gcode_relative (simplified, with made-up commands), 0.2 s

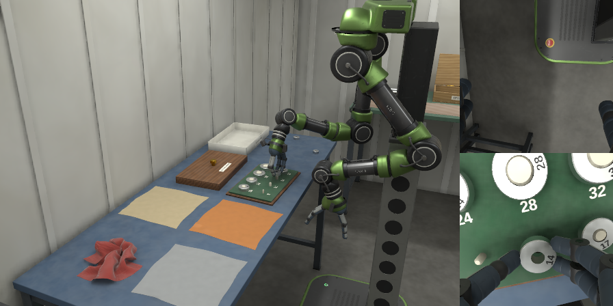R 382 23 916, 0 -3 -100, -20 -98 3, 29, tips 0 -23 145, 12 23 146, -12 23 146. L 116 212 804, 19 -6 -98, -98 7 -20, 126, tips 0 75 145, 12 -74 147, -12 -74 147. Base. Camera -122 1648 1690, 38 -85 -38, -91 -40 -1

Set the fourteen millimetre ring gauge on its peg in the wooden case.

T1 G91 G1 X0.0 Y0.0 Z0.0 A0.0 B0.0 C0.0 S14.1
